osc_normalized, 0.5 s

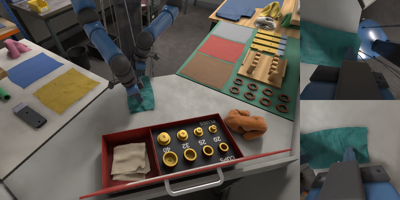R 441 37 27, -3 27 -96, 99 13 0, 0. L 289 21 28, 4 -27 -96, -99 -12 0, 0. Base. Camera 947 58 625, -64 4 -77, 8 100 -2

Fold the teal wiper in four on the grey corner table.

[-0.311, -0.301, 0.127, -0.056, -0.148, -0.012, -0.13, -0.091, 0.101, 0.068, 0.132, -0.170, 0.014, -0.27, 0.000, 0.000, 0.000]
